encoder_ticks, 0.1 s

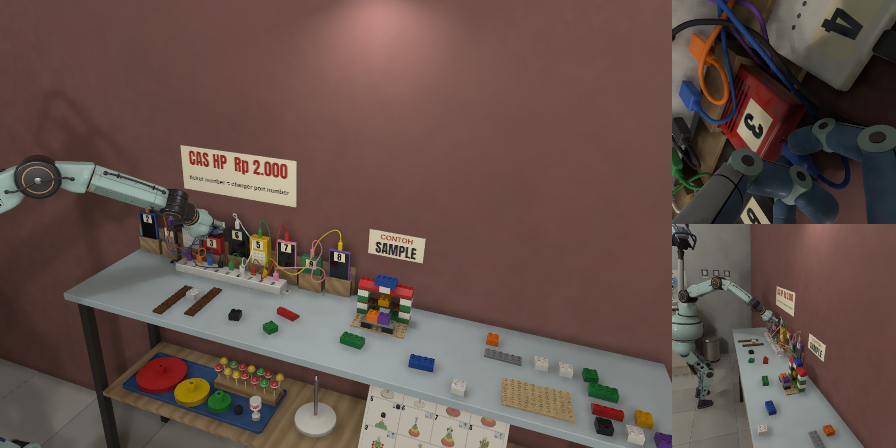R joints 54 58 54 60 40 -76, 559 -576 129, 71 -14 -69, 66 -21 72, 21, tips 0 27 97, 13 5 131, -12 8 132. Torso joints 282. Base. Camera -873 -1182 829, 91 12 -39, 14 -99 4
2658,2712,2662,2727,2504,1185,21,0,27,97,13,5,131,-12,8,132,282,0,0,2048

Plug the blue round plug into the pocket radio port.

2658,2718,2656,2727,2504,1187,6,0,27,98,4,4,126,-4,4,127,282,0,0,2048
